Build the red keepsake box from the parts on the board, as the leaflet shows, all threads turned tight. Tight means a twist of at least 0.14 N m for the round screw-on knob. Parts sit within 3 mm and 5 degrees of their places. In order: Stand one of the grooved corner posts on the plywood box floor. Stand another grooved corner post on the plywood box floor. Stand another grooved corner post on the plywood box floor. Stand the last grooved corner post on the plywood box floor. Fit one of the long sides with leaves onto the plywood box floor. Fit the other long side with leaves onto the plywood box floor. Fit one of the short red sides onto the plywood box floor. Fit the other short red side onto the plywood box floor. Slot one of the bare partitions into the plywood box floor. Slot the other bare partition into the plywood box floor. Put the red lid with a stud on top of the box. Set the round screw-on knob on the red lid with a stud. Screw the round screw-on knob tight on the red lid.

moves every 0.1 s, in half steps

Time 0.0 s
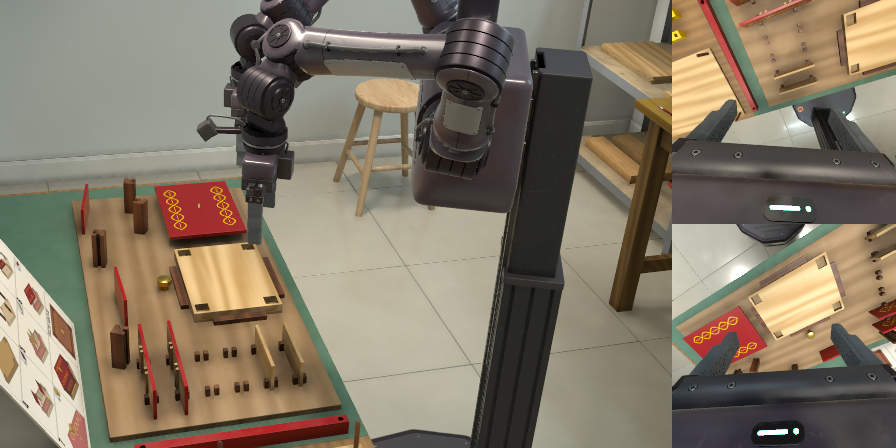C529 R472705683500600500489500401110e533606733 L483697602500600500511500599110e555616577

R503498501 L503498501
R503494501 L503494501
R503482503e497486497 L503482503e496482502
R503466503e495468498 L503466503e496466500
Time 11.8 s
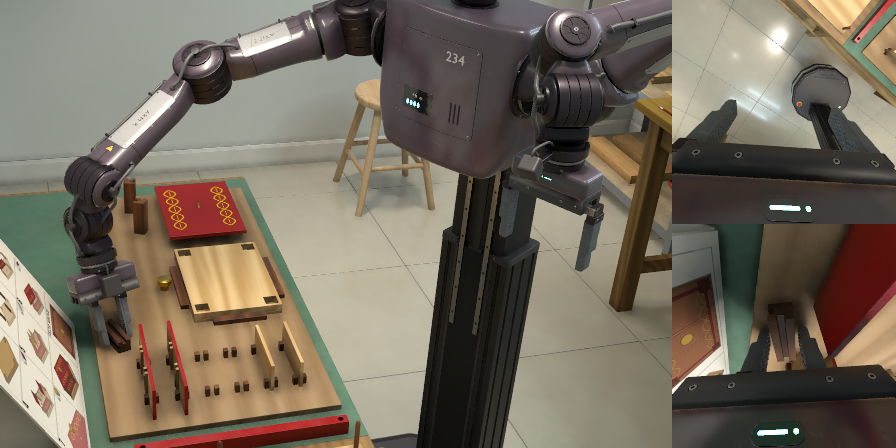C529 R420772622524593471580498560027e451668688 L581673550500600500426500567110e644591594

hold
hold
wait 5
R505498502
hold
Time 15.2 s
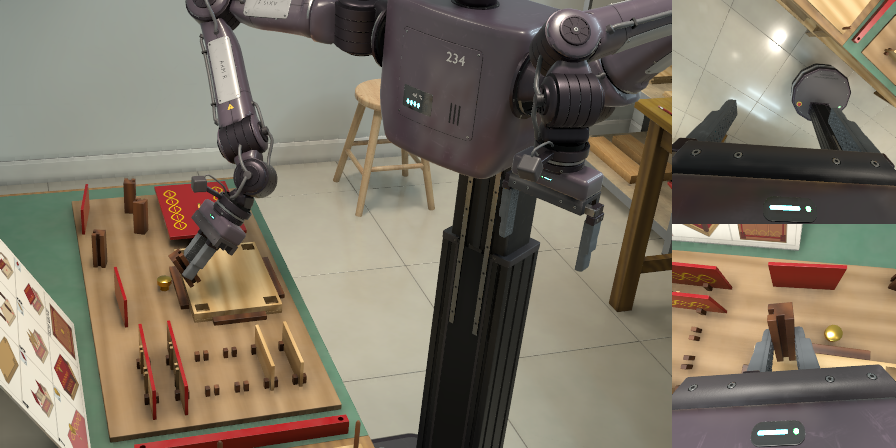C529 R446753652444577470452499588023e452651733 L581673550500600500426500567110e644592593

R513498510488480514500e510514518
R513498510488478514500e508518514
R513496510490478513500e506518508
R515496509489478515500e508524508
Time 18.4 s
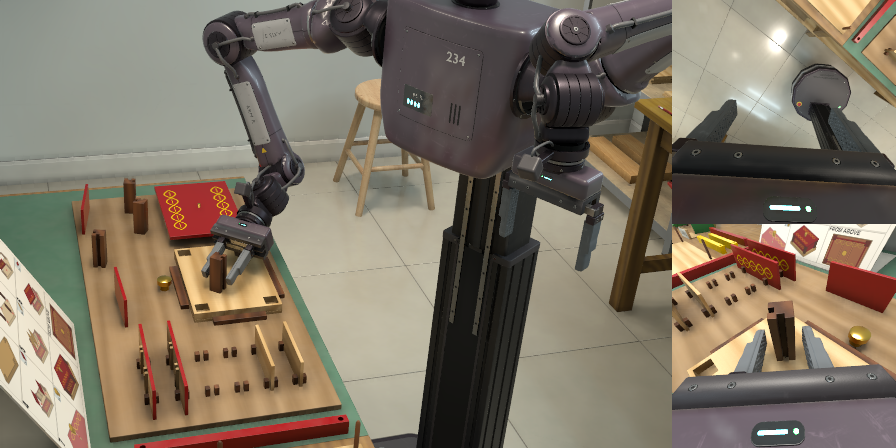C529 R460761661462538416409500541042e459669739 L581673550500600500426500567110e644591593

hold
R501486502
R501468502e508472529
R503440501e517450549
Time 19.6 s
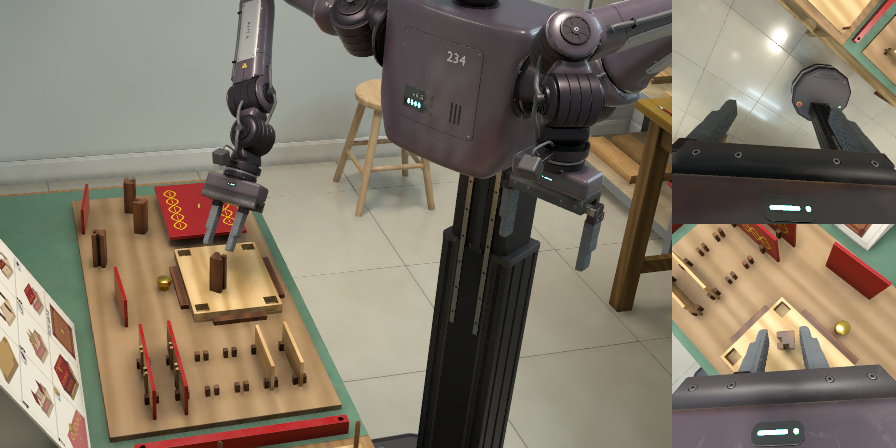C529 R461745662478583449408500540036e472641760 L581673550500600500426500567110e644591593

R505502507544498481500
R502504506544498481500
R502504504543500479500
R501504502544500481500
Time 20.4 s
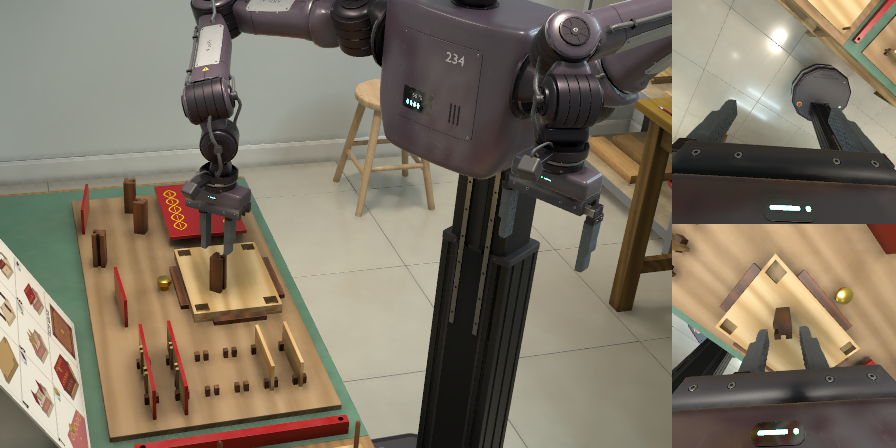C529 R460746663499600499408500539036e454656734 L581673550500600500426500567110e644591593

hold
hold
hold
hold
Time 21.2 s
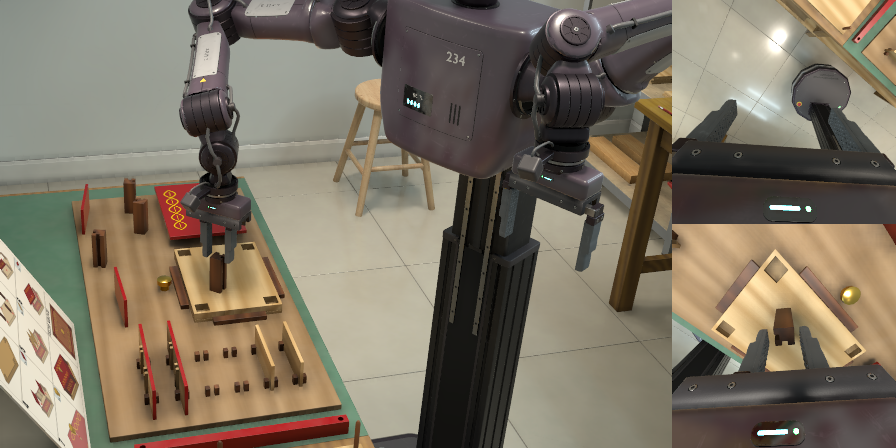C529 R461752663500600500409500540036e453658731 L581673550500600500426500567110e644591593

R501550502
R501542502
R501530502
R503518501
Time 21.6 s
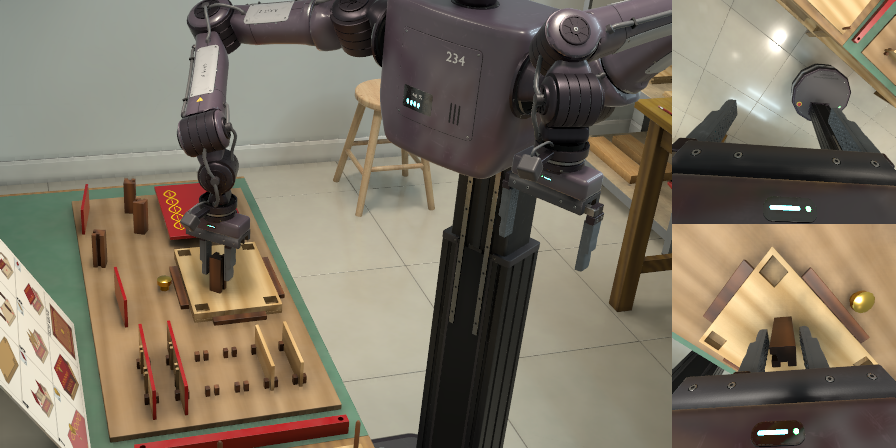C529 R460760663500600500409500540036e453661730 L581673550500600500426500567110e644591593

hold
hold
R501498502500500500464
hold
hold
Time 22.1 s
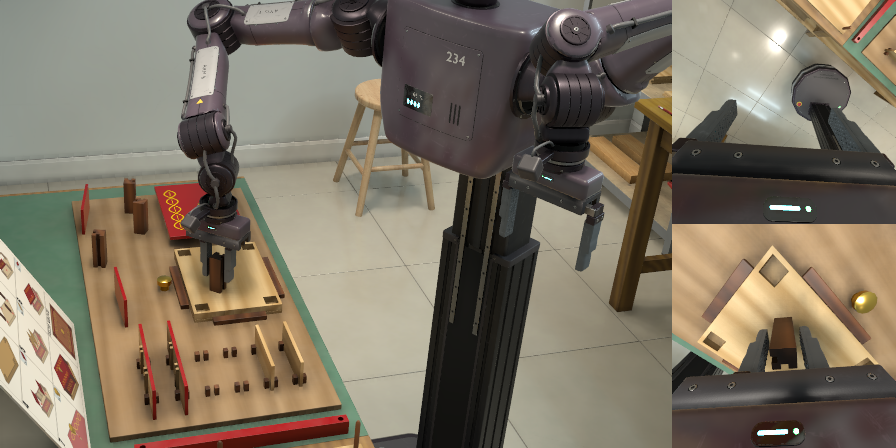C529 R461761663500600500409500540036e453661730 L581673550500600500426500567110e644591593

hold
hold
hold
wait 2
R501486497499494498500
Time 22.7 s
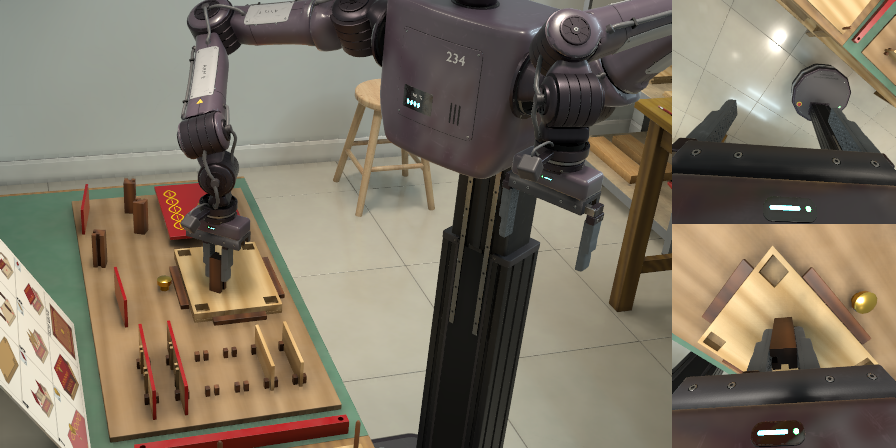C529 R461761663500600500408500540024e453661730 L581673550500600500426500567110e644591593

R498476490501482497500
R490478467504458494500
R484486446507434491500
R481494441509428490500e478500407
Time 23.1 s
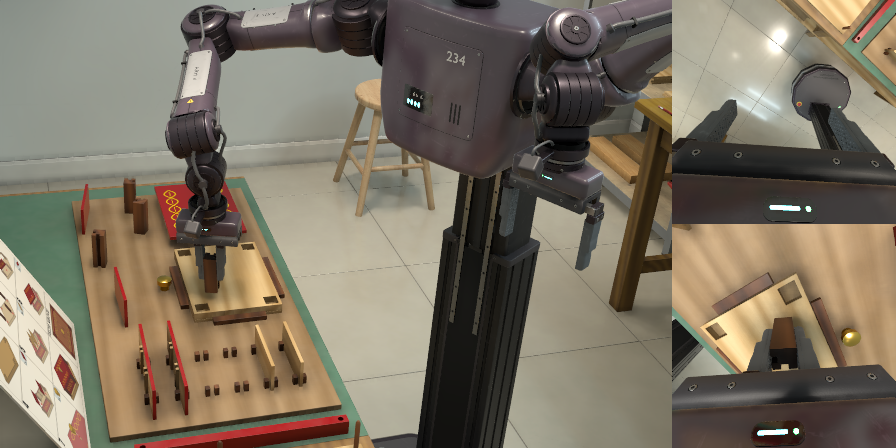C529 R458757654505600505400505503024e450662722 L581673551500600500426500567110e644591593

R483502444508436492500e480482406
R485506461507454495500e488486427
R491508480504472498500e495492452
R498508494500486500500e497492473
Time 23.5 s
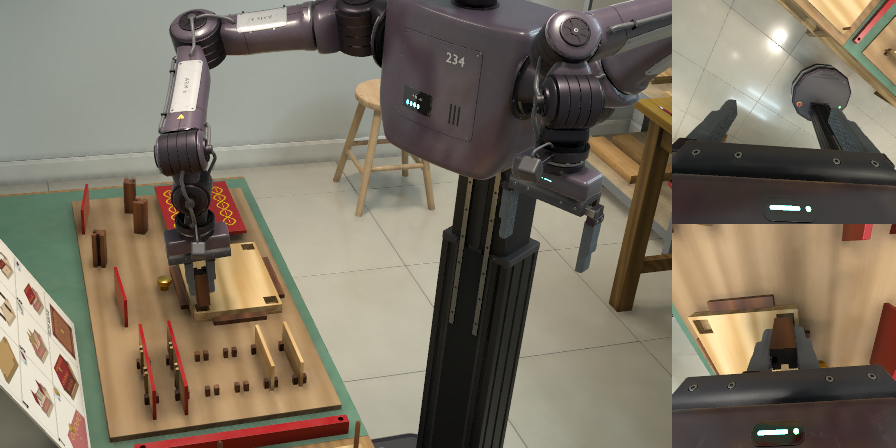C529 R455759646506599511404509473024e448660706 L581673550500600500426500567110e644592594

R501504502500494500500e498492486
hold
R500500500
hold
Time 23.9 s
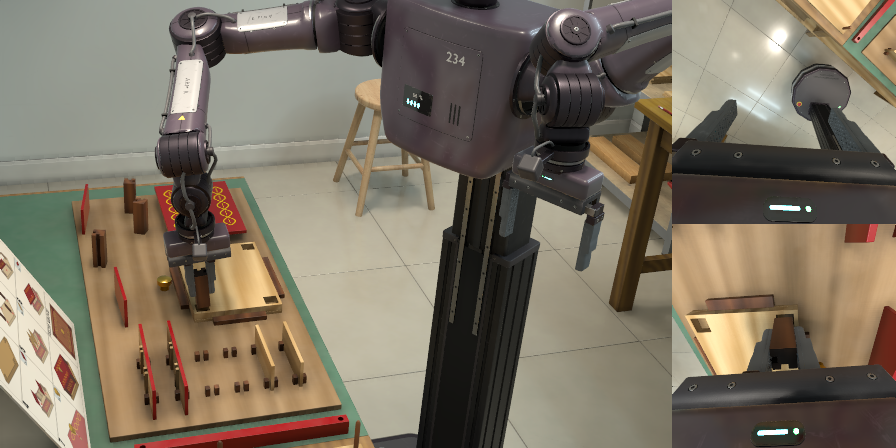C529 R455759646506599511405509471024e447659704 L581673550500600500426500567110e644592594

hold
R501502502
R502504504
R502506504
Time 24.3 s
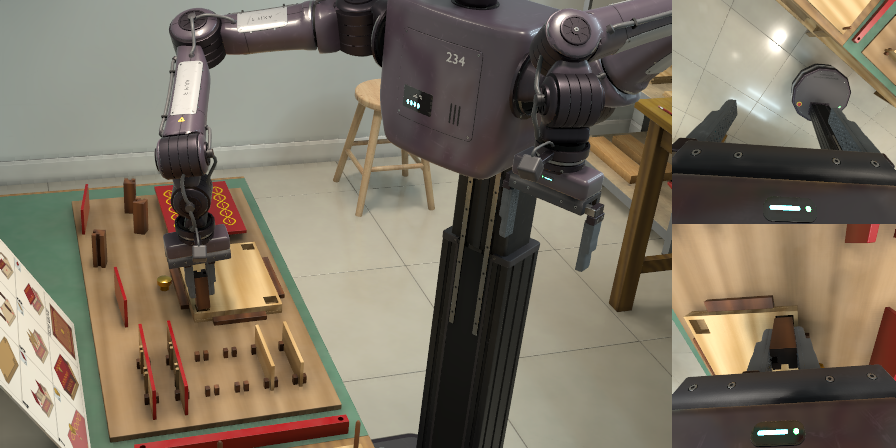C529 R455760646506599511405509471024e447659704 L581673550500600500426500567110e644592594

R501506502
R500504500
R499502498
R499502498
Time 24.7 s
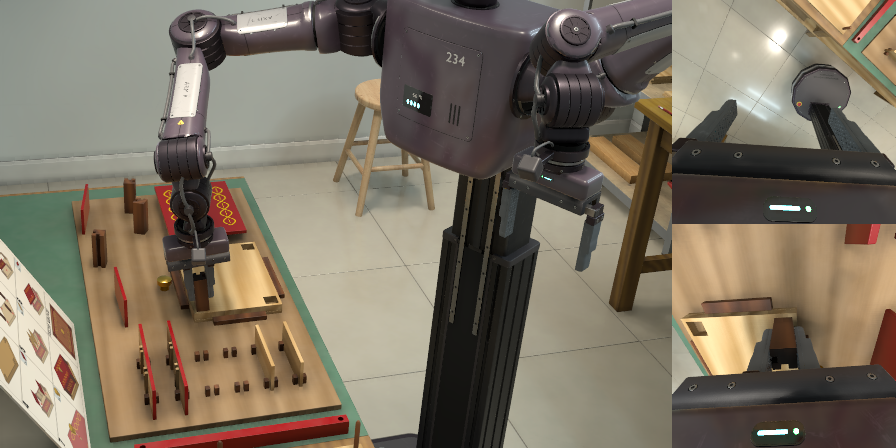C529 R454761646506599512405509471024e447659704 L581673550500600500426500567110e644592594

R501502497
R502504499494500502500
R503506501490500507500
R503510503484500509500
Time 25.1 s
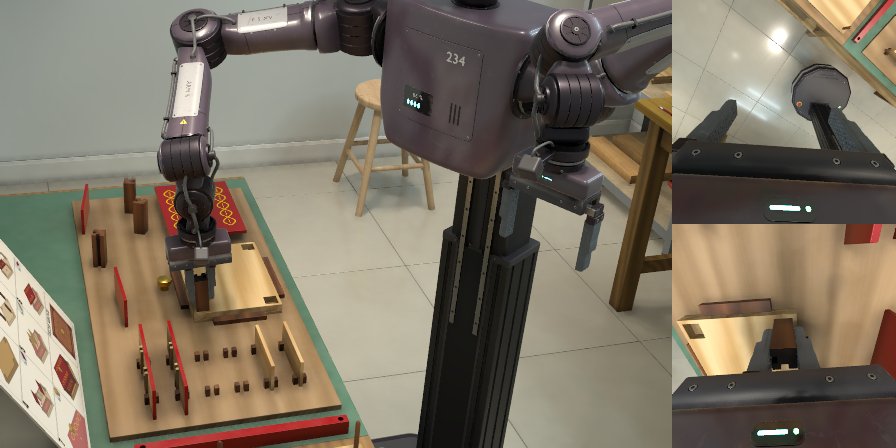C529 R455763646503600507404505471024e448660706 L581673550500600500426500567110e644592594

R504508505483500507500
R504508505489500505500
R502510504
hold
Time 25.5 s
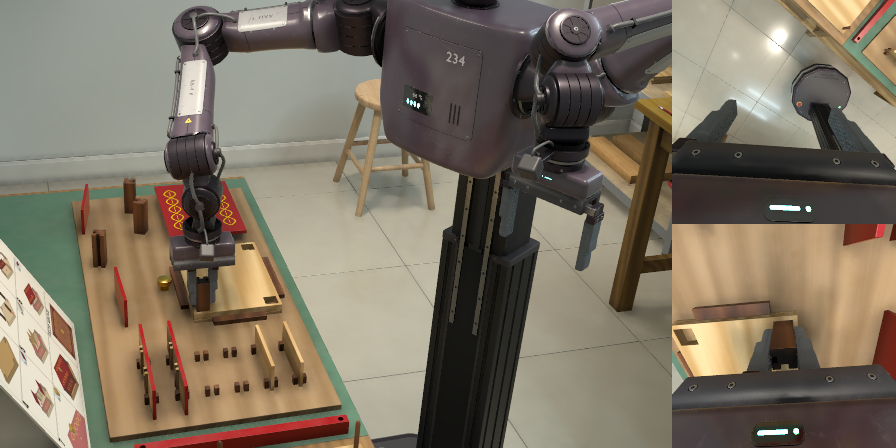C529 R455765647500600500404500471024e448660711 L581673550500600500426500567110e644592594

hold
hold
hold
R501500502500500500512
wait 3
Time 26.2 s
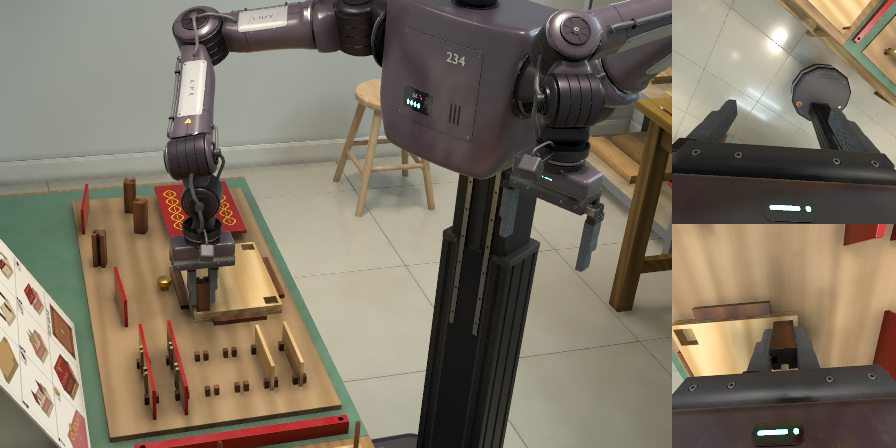C529 R455765647500600501404500471025e448660711 L581673550500600500426500567110e644592594

hold
hold
hold
hold
R503484501
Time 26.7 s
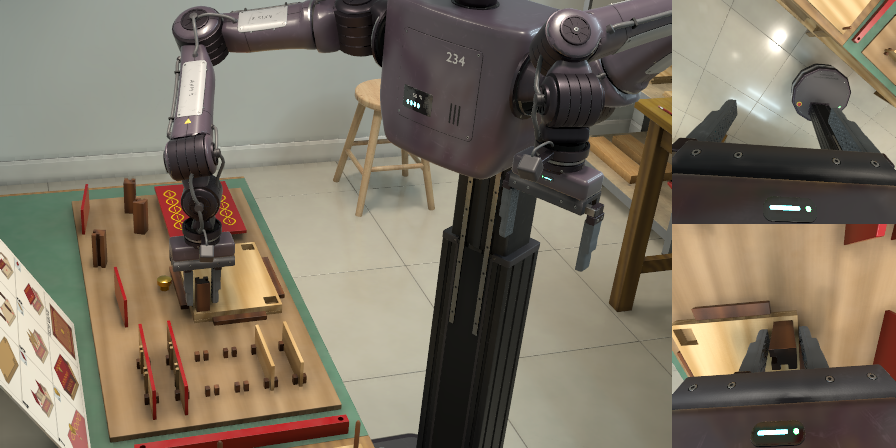C529 R455765647500600501404500471036e448660711 L581673550500600500426500567110e644592594

R501464502
R494438507
R483422516500502500500
R453440537500508500500
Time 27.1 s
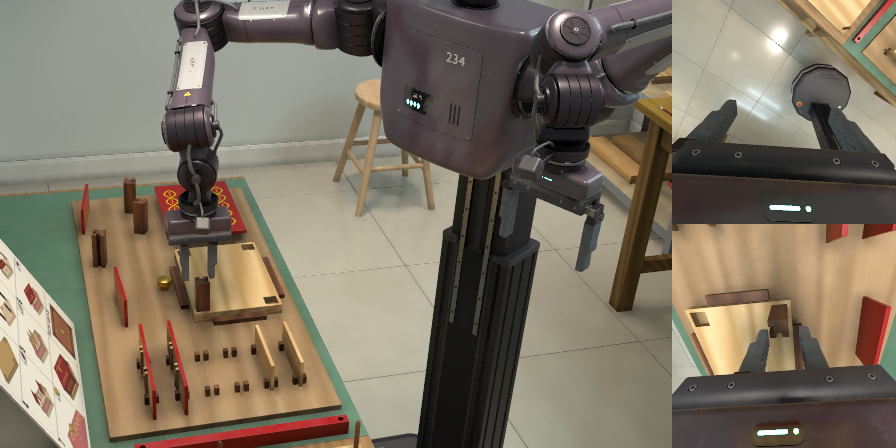C529 R453753648500600500404500471036e448655716 L581673550500600500426500567110e644592594

R420468562500512500500
R404486571499514498500
R401494574499516498500
R403498574500516500500
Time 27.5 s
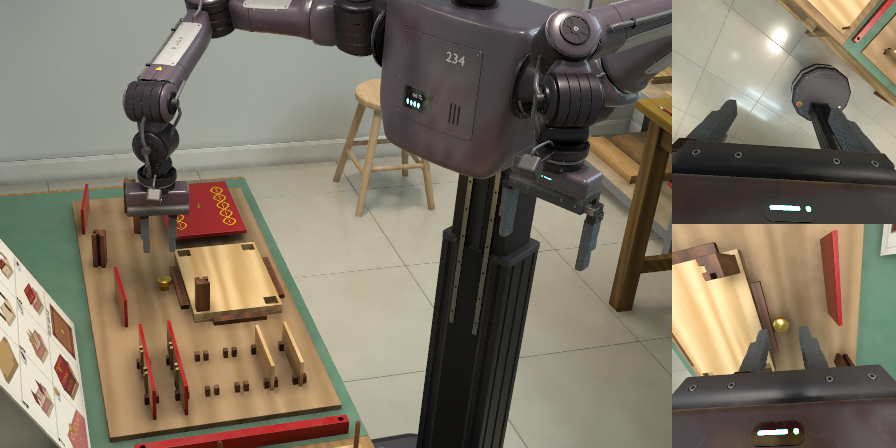C529 R430748665501600500401501483036e451652729 L581673551500600500426500567110e644592594

R404500571501516502500
R406500570501518502500e501492508
R408502569500516500500
R417504561500512500500
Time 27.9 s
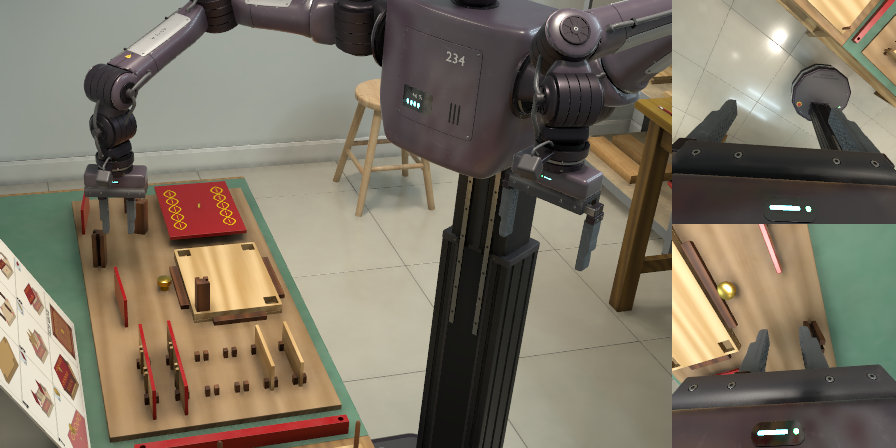C529 R412748678501600500400501494036e452650733 L581673550500600500426500567110e644591594

R433506552501510502500
R454508535
R474510520501502502500
R491506508500502500500
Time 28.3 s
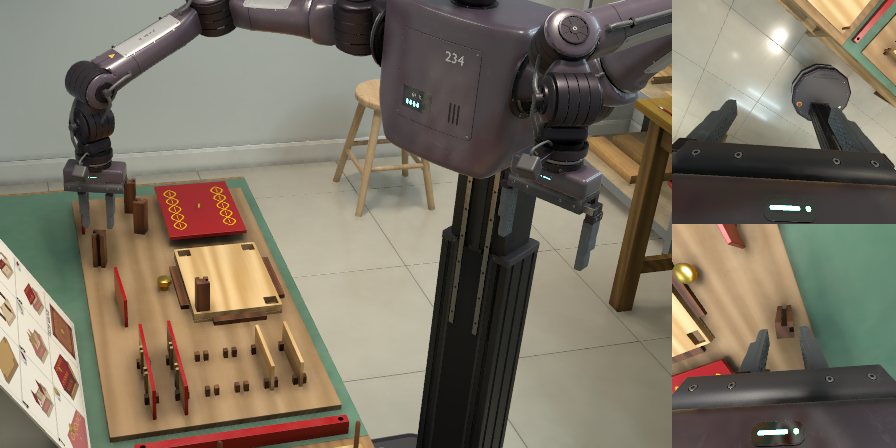C529 R400751687501600500400501499036e452652730 L581673551500600500426500567110e644592593

R499502503
R503500501
hold
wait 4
R504496500
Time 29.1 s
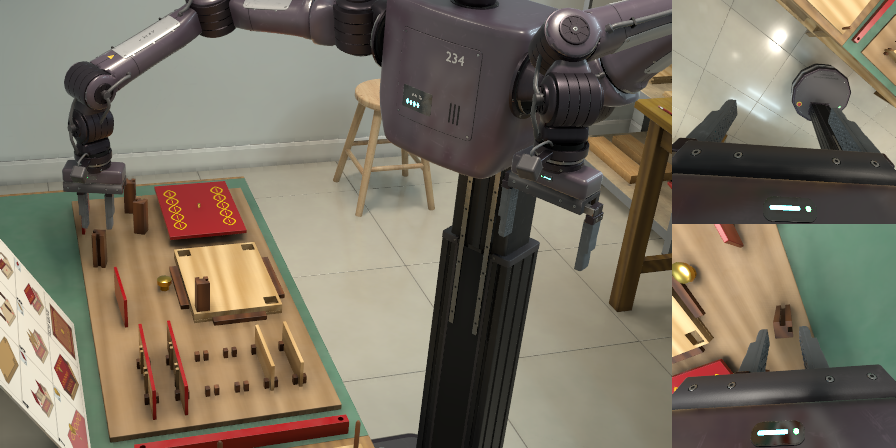C529 R400751687501600500400501500036e452652730 L581673551500600500426500567110e644591594

hold
hold
hold
R504506498
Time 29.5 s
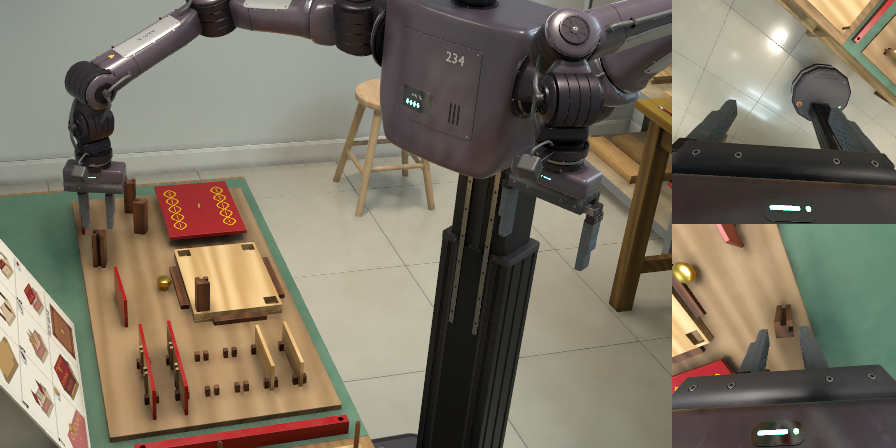C529 R400751687501600500400501500036e452652730 L581673551500600500426500567110e644591594

R504516498499498503500
R503534501
R503546501500498500500
R502548499
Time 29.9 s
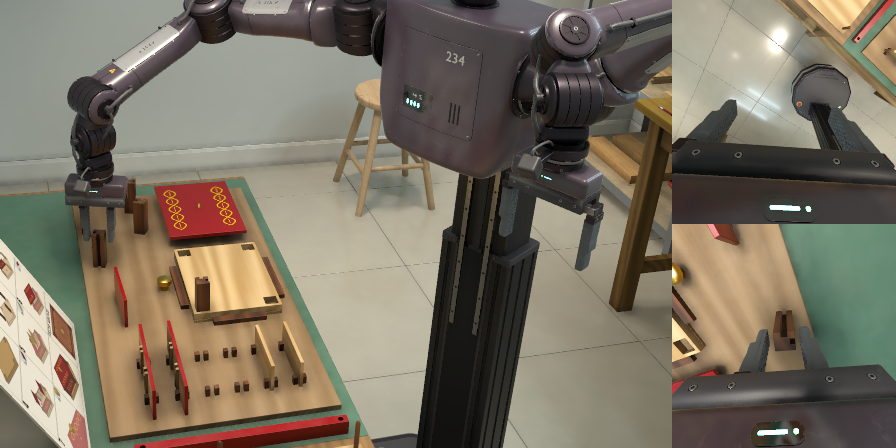C529 R400759687500600500400500498036e451654728 L581673551500600500426500567110e644591594

R503542501
R503528501
R503516501
hold
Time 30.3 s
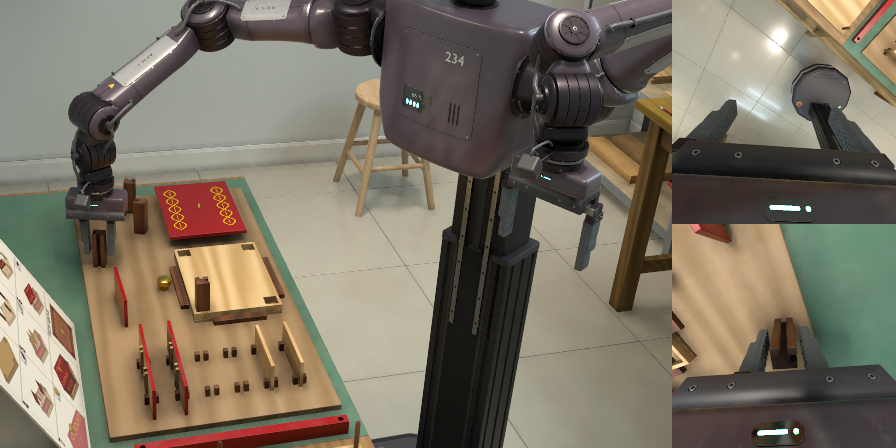C529 R400766687500600500400500498036e450657725 L581673551500600500426500567110e644591594

hold
R503498501501500502465
hold
R503498501500500500500
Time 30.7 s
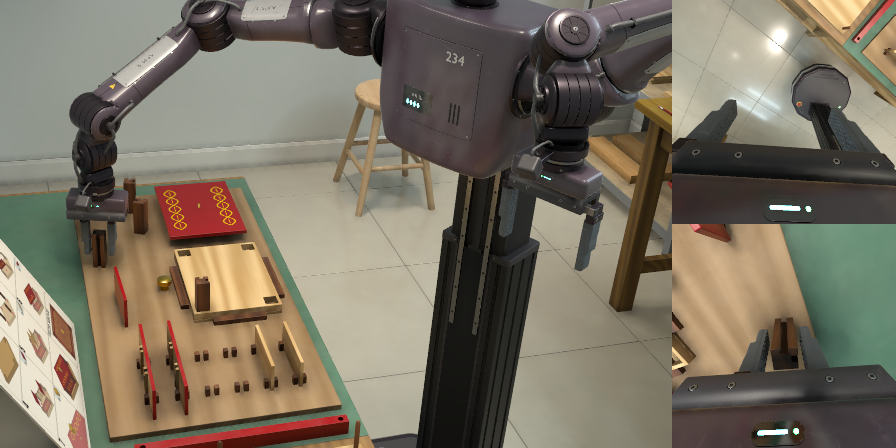C529 R400766687499600500400499498036e451657726 L581673551500600500426500567110e644592594

hold
hold
hold
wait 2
R504484500
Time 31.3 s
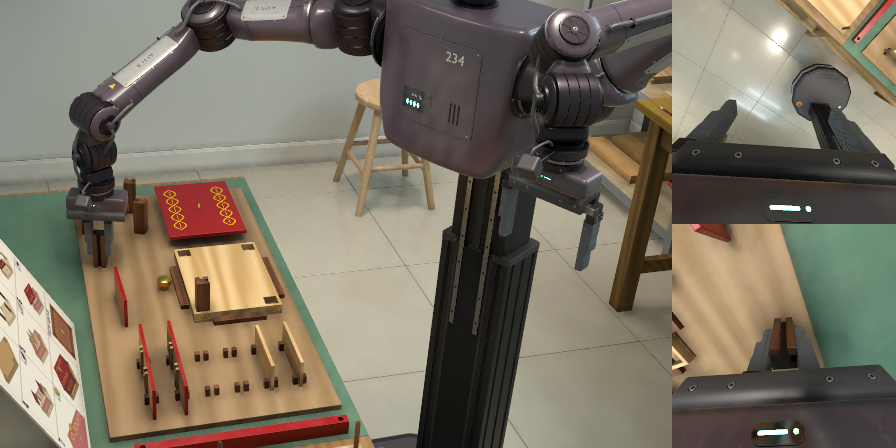C529 R400766687500600500400500498024e451657726 L581673551500600500426500567110e644591594

R512470503
R541460511498496501500
R572460517496492502500
R597468524497490503500
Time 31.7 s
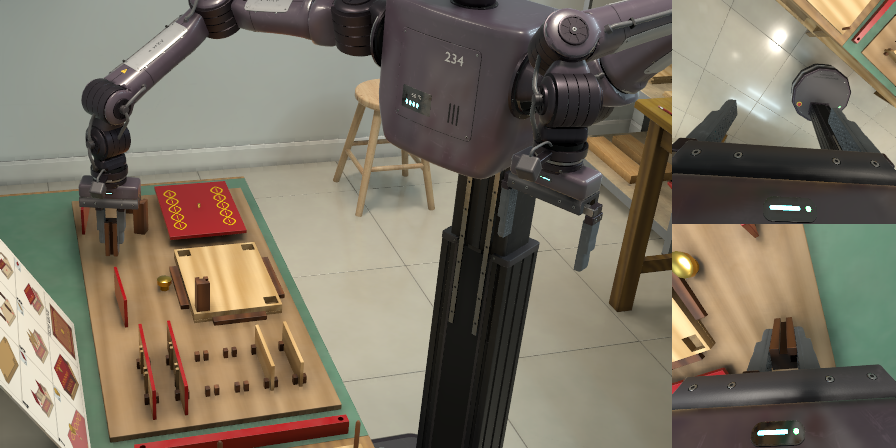C529 R406760688499600499400499496024e454653737 L581673550500600500426500567110e644592594

R609480527497488503500
R616490527494486502500
R615494525494486502500
R615496525494486502500
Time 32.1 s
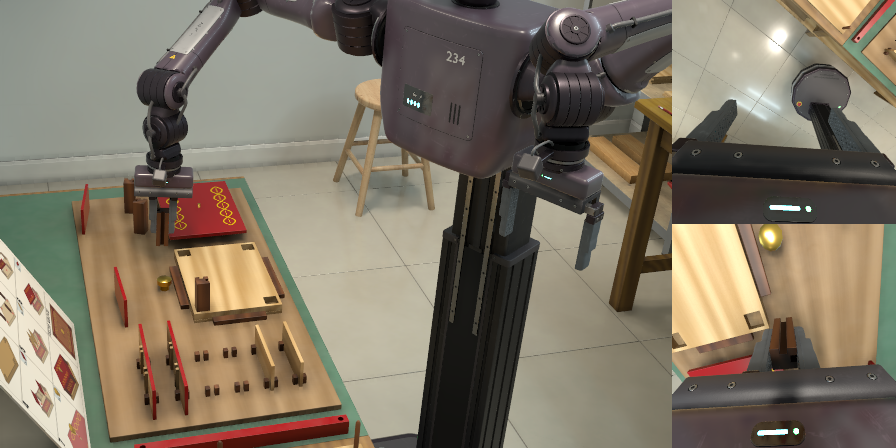C529 R430756694496600496401496487024e466647754 L581673551500600500426500567110e644591593

R615500525494486502500e554480555
R616502527494486502500e555482548
R611502527494486502500e555478542
R600504525496490502500
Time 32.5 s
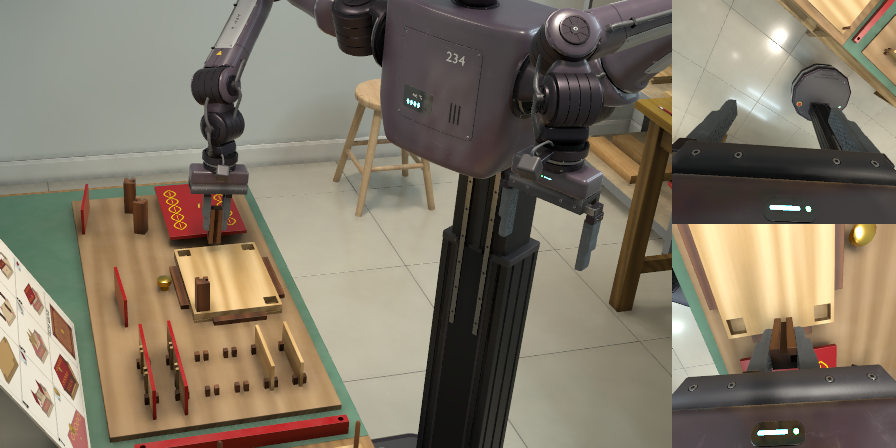C529 R458756701494599491403492475024e478642765 L581673551500600500426500567110e644591593

R582506519498494501500
R557510513497496499500
R534510507497496499500
R516508506
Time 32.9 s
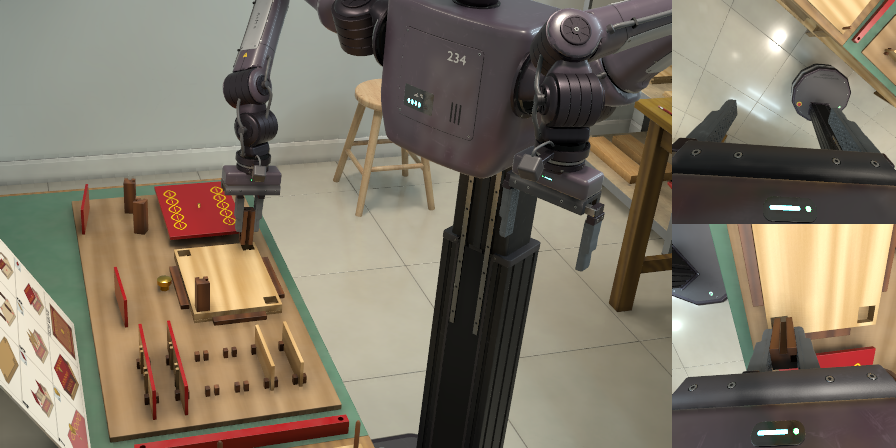C529 R471758704494599489404492472024e483639767 L581673550500600500426500567110e643591593

R506504504
R503502501
hold
hold
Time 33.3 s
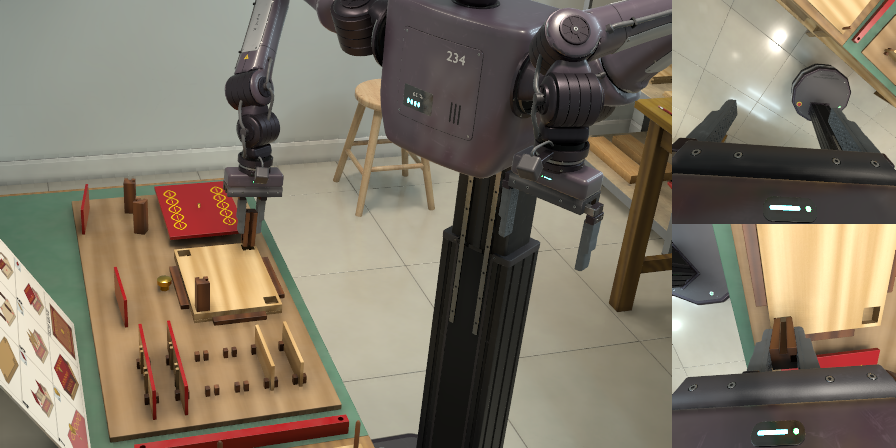C529 R472759704494599489405492471024e483639767 L581673550500600500426500567110e644591593

hold
hold
hold
R501500502
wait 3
R501502502
R501506502
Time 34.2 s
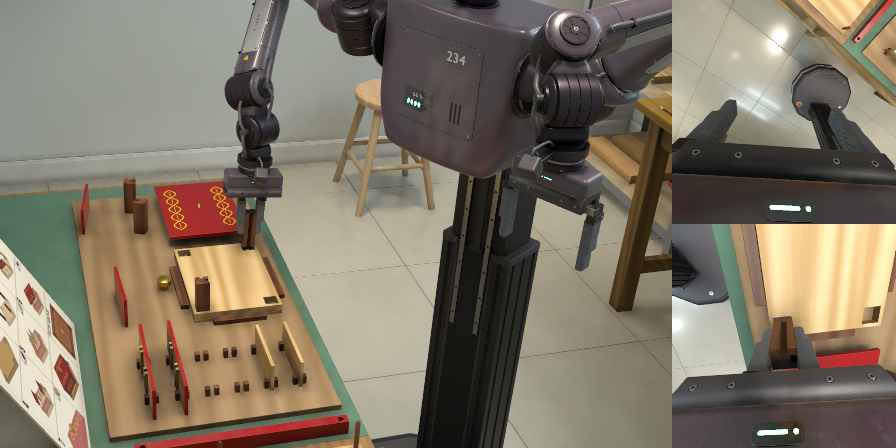C529 R472760704494599489405492471024e482639767 L581673550500600500426500567110e644591593

R503508501
R503508501
R503504503
R504500505
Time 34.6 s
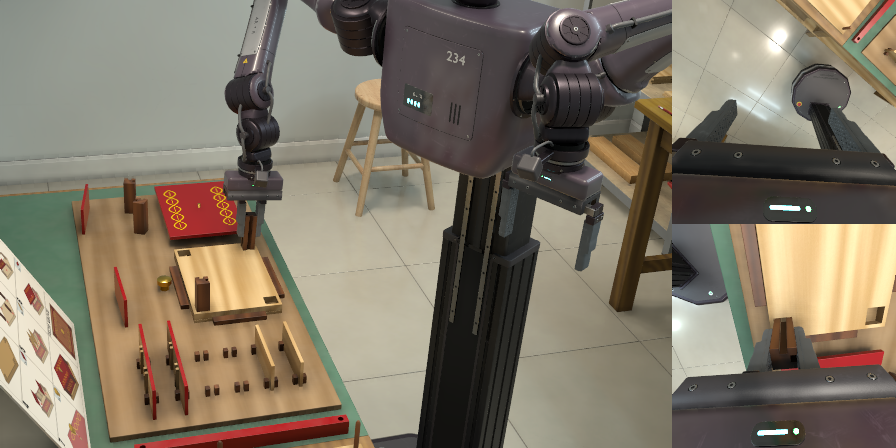C529 R472761705494599489405491471024e481639766 L581673550500600500426500567110e644591593

R504500505
R504502505
R503504503506500498500
R502506499511500495500
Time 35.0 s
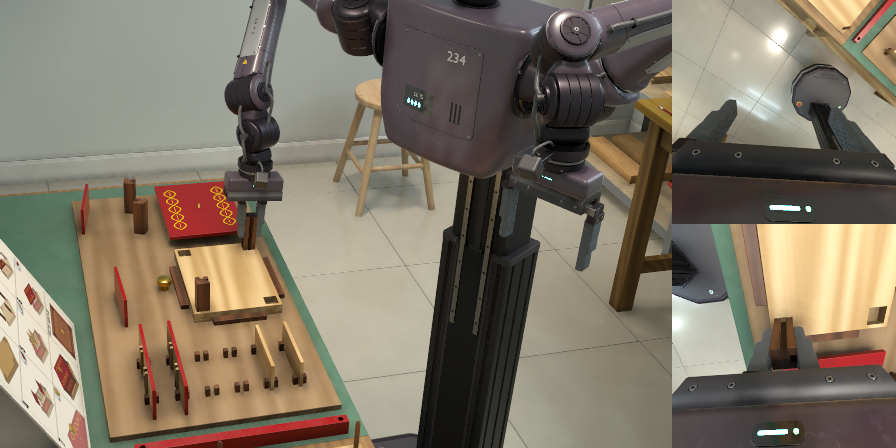C529 R472762705495599490405492471024e480639766 L581673550500600500426500567110e644591593

R499510498514500492500
R498510496516500491500
R499510498
R499508498
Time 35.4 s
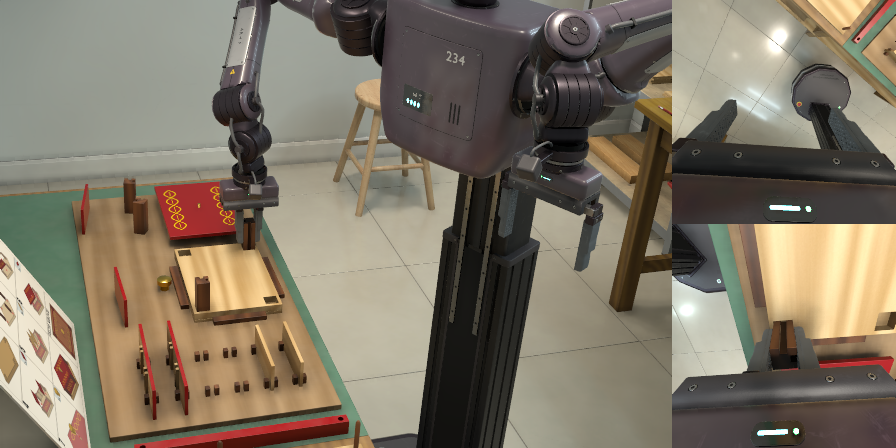C529 R472765704500600500404500471024e473644760 L581673550500600500426500567110e644591593

R500504500
hold
hold
hold
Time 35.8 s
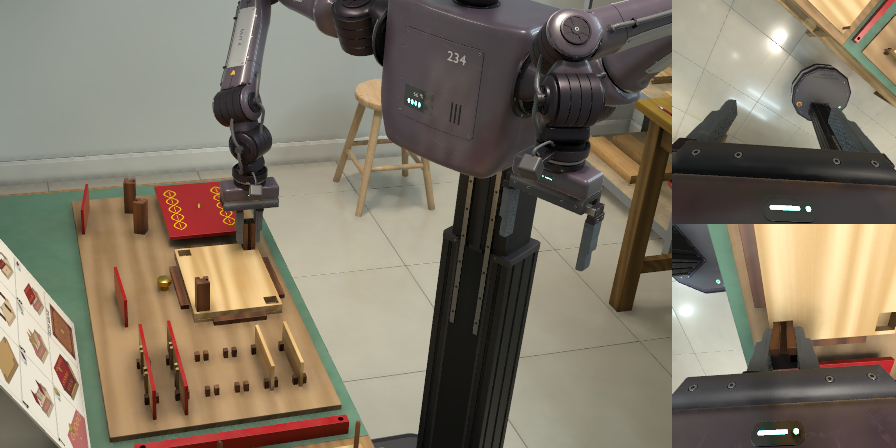C529 R472765704500600500404500471024e472644760 L581673550500600500426500567110e644591593

R500502500500500500513
hold
hold
hold
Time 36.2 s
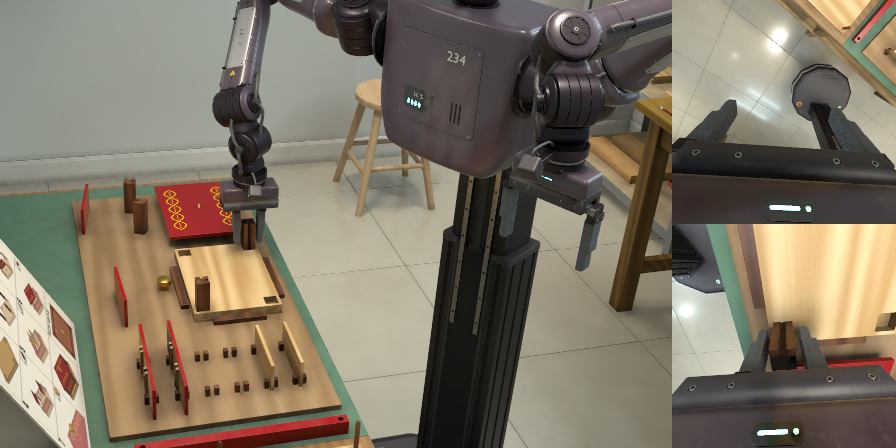C529 R471765704500600500404500471037e472644760 L581673550500600500426500567110e644591593

hold
hold
hold
hold
R503482501
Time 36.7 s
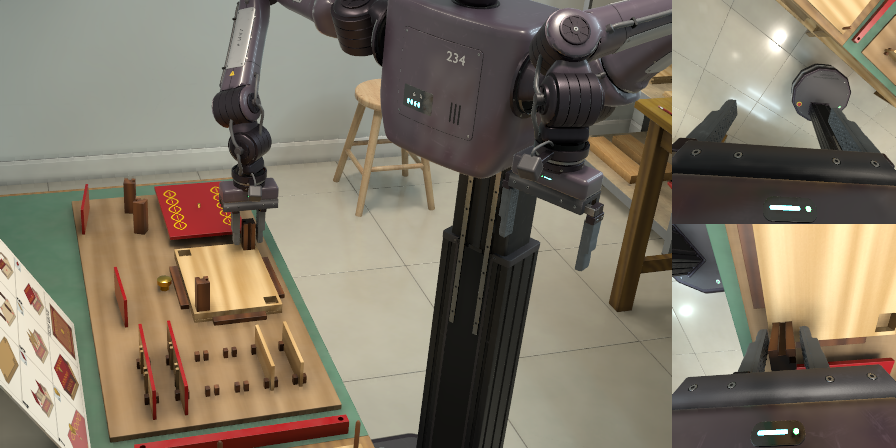C529 R471765704500600500404500471037e472644760 L581673550500600500426500567110e644591593

R501462502
R497434503500506500500e542488532
R487414510500516500500
R452428531500536500500
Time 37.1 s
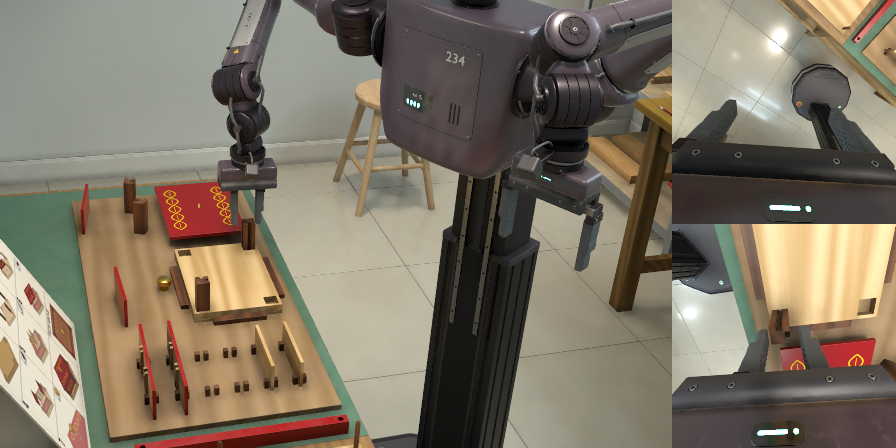C529 R470751705500600500403500476037e481641766 L581673550500600500426500567110e644591593

R418456552500558500500
R401476559500572500500e523502512
R399486560500578500500e505510502
R401494559500582500500e495510498
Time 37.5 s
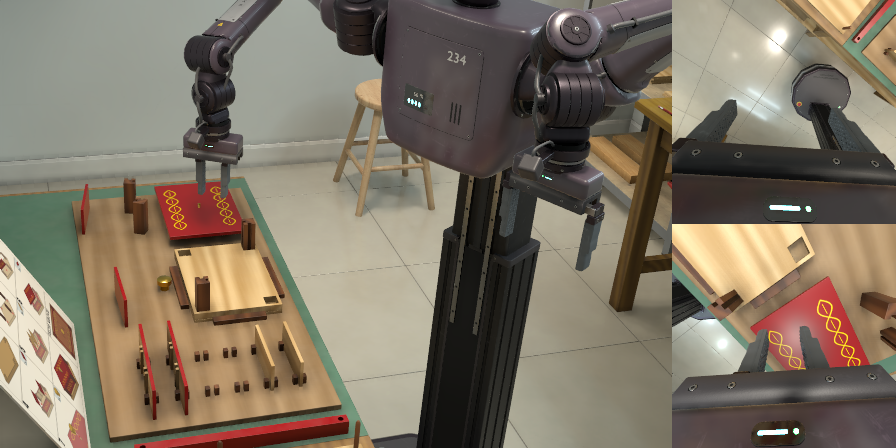C529 R452745715500600500402500520037e487640770 L581673550500600500426500567110e643591593

R404496560500584500500e483510492
R406496560501584502500e477514488
R406500560501582502500
R403504558501580502500
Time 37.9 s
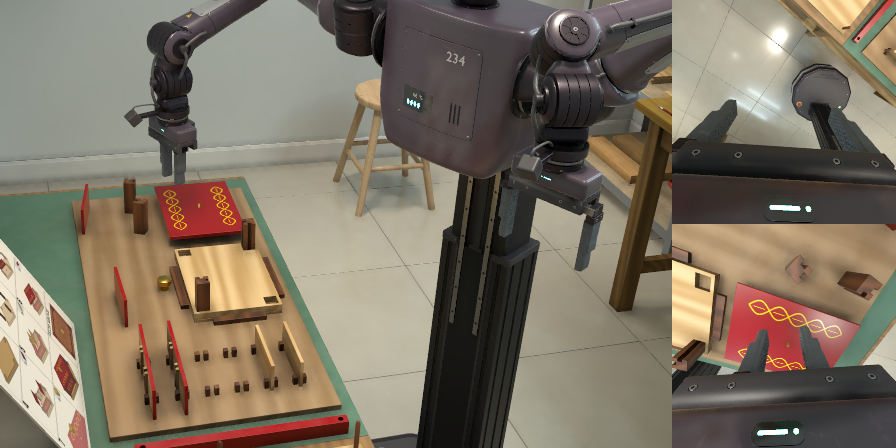C529 R428745730500600500440500580037e483643768 L581673551500600500426500567110e644592593

R403506558500576500500
R414512554500562500500
R428516546503548501500
R454518530503532501500
